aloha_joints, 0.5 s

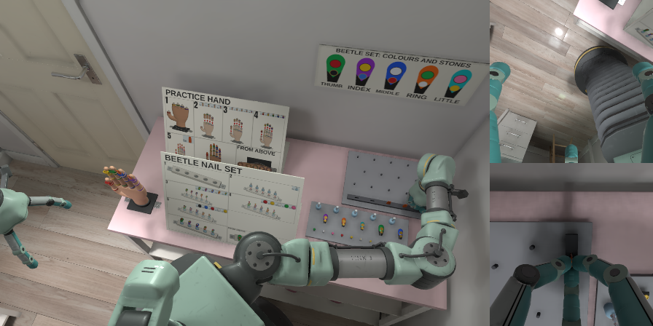R joints 102 138 -107 77 -135 95 1, -120 -752 38, -13 -9 -99, -6 100 -8, 1, tips 0 -8 148, 8 5 148, -6 4 148. L joints 122 26 -90 95 -104 125 -62, 441 99 398, 0 0 -100, 0 -100 0, 142, tips 0 82 147, 71 -41 147, -71 -41 147. Torso joints 364. Base. Camera -131 -108 1149, 41 -28 -87, -68 -73 -8
[2.128, 0.453, -1.577, 1.658, -1.815, 2.189, -1.087, 1.00, 0.000, 0.082, 0.147, 0.071, -0.041, 0.147, -0.071, -0.041, 0.147, 1.786, 2.416, -1.862, 1.352, -2.358, 1.662, 0.017, 0.00, 0.000, -0.008, 0.148, 0.008, 0.005, 0.148, -0.006, 0.004, 0.148, 0.364, 0.000, 0.000, 0.000]

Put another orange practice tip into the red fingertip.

[2.128, 0.454, -1.577, 1.658, -1.815, 2.189, -1.087, 1.00, 0.000, 0.082, 0.147, 0.071, -0.041, 0.147, -0.071, -0.041, 0.147, 1.718, 2.418, -1.804, 1.394, -2.332, 1.700, 0.021, 0.00, 0.000, -0.004, 0.144, 0.003, 0.002, 0.144, -0.001, 0.001, 0.144, 0.364, 0.000, 0.000, 0.000]
